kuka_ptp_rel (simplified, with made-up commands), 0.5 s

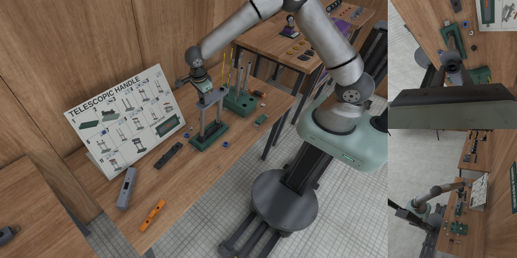R joints 80 44 34 92 -34 64 -18, 307 -460 976, -20 5 -98, -26 -96 0, 33. Torso joints 584. Base. Camera 897 41 1633, -49 -46 -74, -69 72 0

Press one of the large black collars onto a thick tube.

PTP_REL {A1 -0.25, A2 0.54, A3 -0.39, A4 0.16, A5 -0.28, A6 -0.69, A7 0.26}
GRIP(22.6)
